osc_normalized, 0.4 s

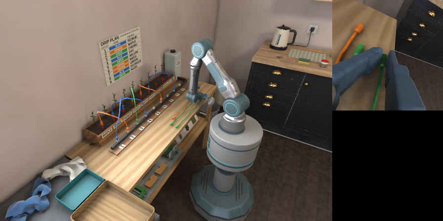R 248 -377 19, -32 -83 -45, -95 30 12, 12. Base. Camera 170 1177 1001, 21 -78 -60, -97 -25 -1

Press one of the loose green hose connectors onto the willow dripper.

[0.030, -0.008, 0.124, 0.027, -0.019, -0.014, 1.00, 0.000, 0.000, 0.000]
